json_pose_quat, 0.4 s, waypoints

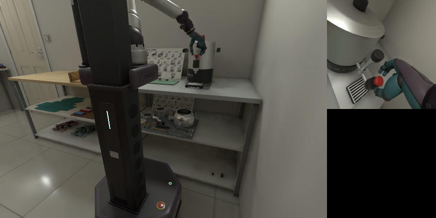R 495 -229 1011, -1 1 -100, 50 -86 -1, 42, tips 14 18 124, 24 75 125, 4 75 125, -10 41 59, -22 41 53. Base. Camera -598 -419 1044, 86 35 -37, 37 -93 -2
{"arm": {"position": [0.495, -0.229, 1.011], "rotation": [0.005, -0.966, -0.260, 0.004], "gripper": 0.042, "thumb": [0.014, 0.018, 0.124], "index": [0.024, 0.075, 0.125], "middle": [0.004, 0.075, 0.125], "ring": [-0.010, 0.041, 0.059], "little": [-0.022, 0.041, 0.053]}, "base": [0.000, 0.000, 0.000]}

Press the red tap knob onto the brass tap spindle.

{"arm": {"position": [0.492, -0.229, 1.023], "rotation": [0.005, -0.966, -0.260, 0.005], "gripper": 0.043, "thumb": [0.015, 0.017, 0.124], "index": [0.024, 0.076, 0.125], "middle": [0.005, 0.076, 0.125], "ring": [-0.010, 0.042, 0.064], "little": [-0.021, 0.039, 0.057]}}
